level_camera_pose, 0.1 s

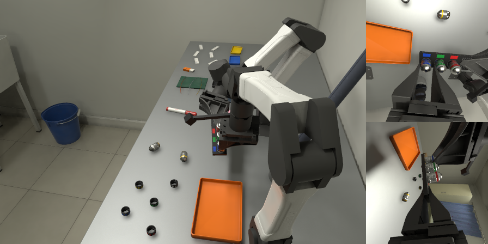R 94 554 748, -45 23 -86, -2 -97 -25, 7. L 92 544 644, 2 97 25, 16 -25 96, 31. Camera 687, -2 59 81, 100 3 0
R523639437455523414498403475007 L523636411502597525516475596031

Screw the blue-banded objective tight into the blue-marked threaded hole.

R523639437455523414498403475000 L523636411502597524516476596031
